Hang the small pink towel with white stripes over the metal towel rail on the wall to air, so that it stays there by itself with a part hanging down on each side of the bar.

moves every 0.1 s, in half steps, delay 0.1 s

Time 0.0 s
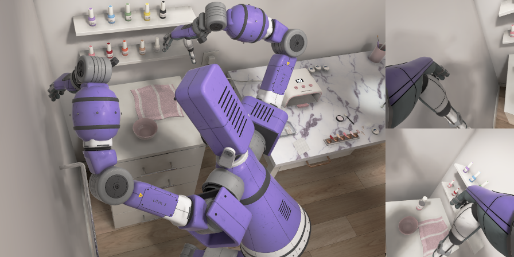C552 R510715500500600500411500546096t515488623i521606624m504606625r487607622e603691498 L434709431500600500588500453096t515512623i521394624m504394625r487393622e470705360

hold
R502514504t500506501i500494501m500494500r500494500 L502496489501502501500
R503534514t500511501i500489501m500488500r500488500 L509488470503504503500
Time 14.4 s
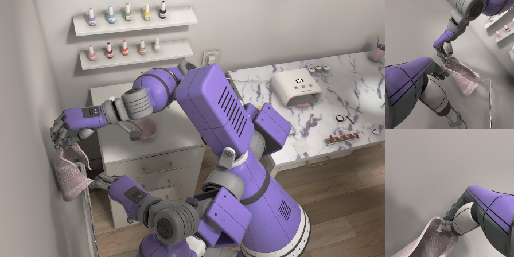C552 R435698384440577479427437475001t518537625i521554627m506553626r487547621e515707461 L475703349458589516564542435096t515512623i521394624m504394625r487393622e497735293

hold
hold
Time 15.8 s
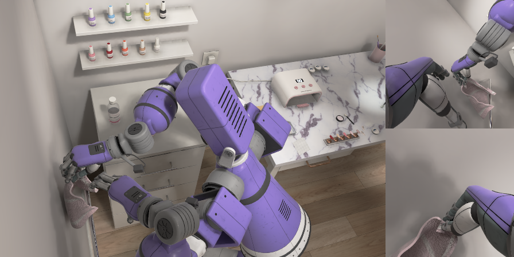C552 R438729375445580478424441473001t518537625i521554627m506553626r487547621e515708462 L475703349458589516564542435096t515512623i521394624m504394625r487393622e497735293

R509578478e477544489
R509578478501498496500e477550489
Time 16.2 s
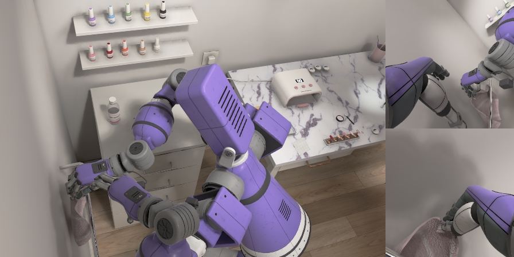C552 R440746371447582478423443472001t518537625i521554627m506553626r487547621e510717460 L475703349458589516564542435096t515512623i521394624m504394625r487393622e498735293

R545554499500492494500
R564536514500490494500
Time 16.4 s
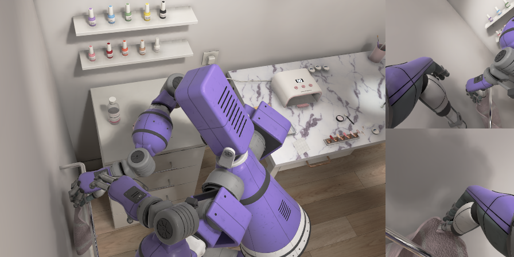C552 R443753369449583477422444471001t518537625i521554627m506553626r487547621e509721460 L474703349458589516564542435096t515512623i521394624m504394625r487393622e497735293

R573518522498488496500
R574514526498486496500
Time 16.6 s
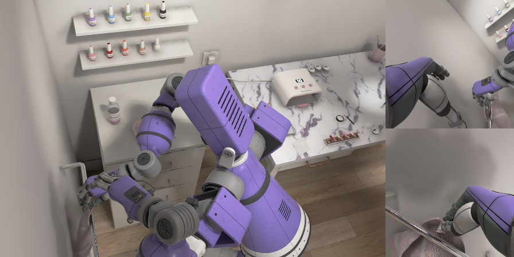C552 R447757369450583476422445469001t518537625i521554627m506553626r487547621e509723463 L475703349457589516564542435096t515512623i521394624m504394625r487393622e497735293

R569524523498484493500
R551546518500484492500
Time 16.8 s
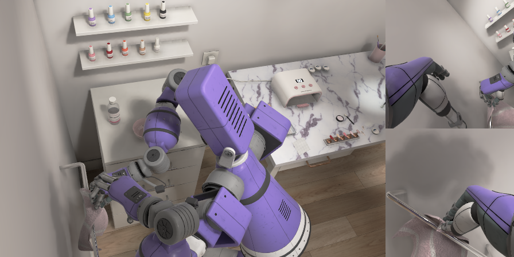C552 R457759372453584473424446465001t518537625i521554627m506553626r487547621e511723469 L475702349458589516564542435096t515512623i521394624m504394625r487393622e497735293

R530564512498484493500
R510576504500486494500
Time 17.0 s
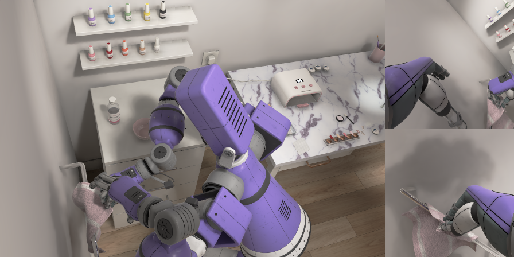C552 R463763374457585470424448461001t518537625i521554627m506553626r487547621e512726474 L475702349458589516564542435096t515512623i521394624m504394625r487393622e497735293

R494580500500488494500
R487570496500492497500
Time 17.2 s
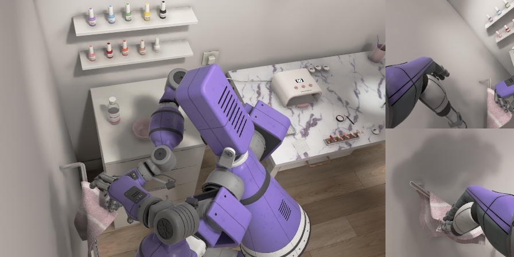C552 R465769375460585467425449458001t518537625i521553627m506553626r487547621e511732476 L475703349458589516564542435096t515512623i521394624m504394625r487393622e497735293

R484558496500494497500
R486542495500494497500
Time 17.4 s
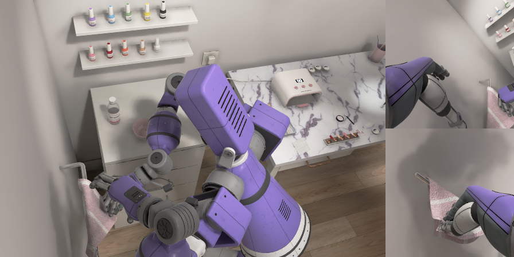C552 R464777375462586466426450455001t518537625i521553627m506553626r487547621e511737476 L475703349458589516564542435096t515512623i521394624m504394625r487393622e497735293

R489528498
R493516499
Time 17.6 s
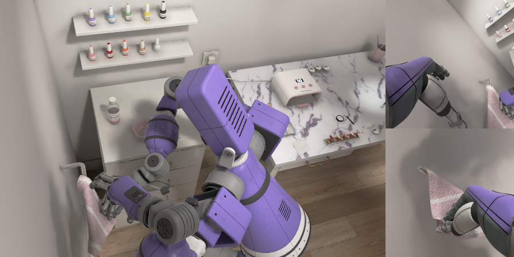C552 R462784374464587465427451453001t518537625i521553627m506553626r488547621e510741476 L475703349458589516564542435096t515512623i521394624m504394625r487393622e497735293

hold
hold
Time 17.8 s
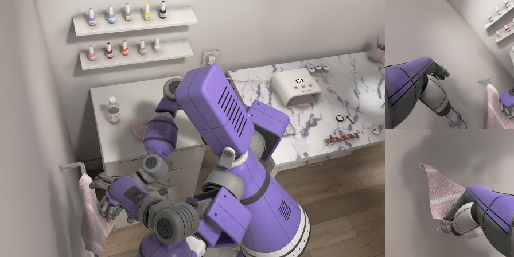C552 R461786374465587465427451453001t518537625i521553627m506553626r488547621e510742476 L475703349457589516564542435096t515512623i521394624m504394625r487393622e497735293

hold
hold
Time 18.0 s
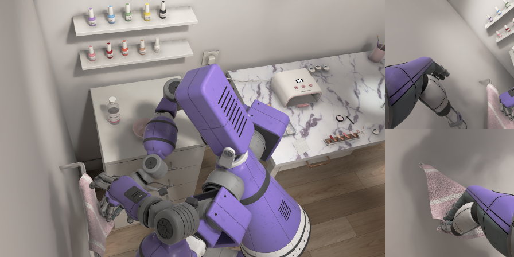C552 R461786374464587465427451453001t518537625i521553627m506553626r488547621e510743476 L475703349457589516564542435096t515512623i521394624m504394625r487393622e497735293

hold
hold
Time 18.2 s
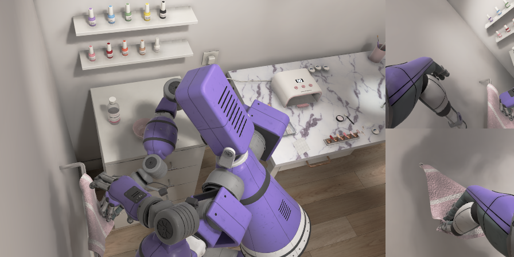C552 R461786374464587465427451453001t518537625i521553627m506553626r488547621e510742476 L475703349457589516564542435096t515512623i521394624m504394625r487393622e497735293

hold
hold
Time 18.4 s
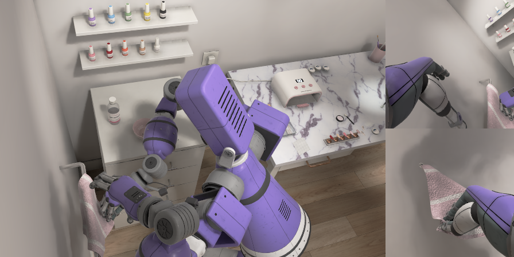C552 R461786374464587465427451453001t518537625i521553627m506553626r488547621e510742476 L475703349458589516564542435096t515512623i521394624m504394625r487393622e497735293

hold
hold
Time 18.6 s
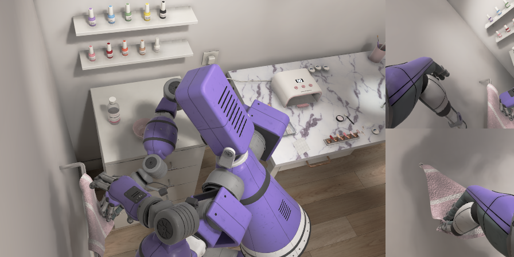C552 R461786374464587465427451453001t518537625i521553627m506553626r488547621e510742476 L475703349458589516564542435096t515512623i521394624m504394625r487393622e497735293

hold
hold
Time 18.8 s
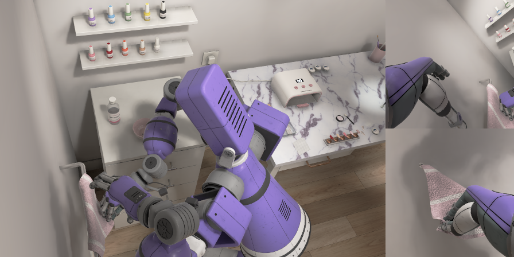C552 R461786374464587465427451453001t518537625i521553627m506553626r488547621e510742476 L475703349458589516564542435096t515512623i521394624m504394625r487393622e497735293

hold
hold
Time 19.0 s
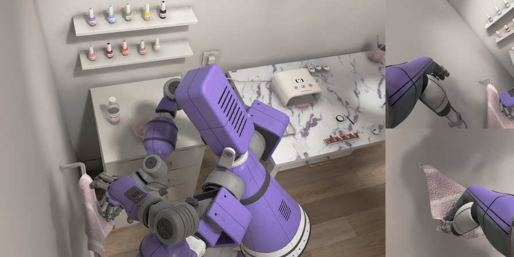C552 R461786374464587465427451453001t518537625i521553627m506553626r488547621e510742476 L475703349458589516564542435096t515512623i521394624m504394625r487393622e497735293

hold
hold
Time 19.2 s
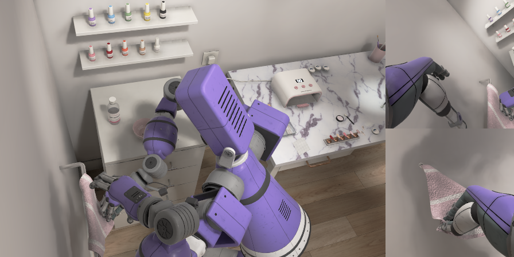C552 R461786374464587465427451453001t518537625i521553627m506553626r488547621e510742476 L475703349458589516564542435096t515512623i521394624m504394625r487393622e497735293

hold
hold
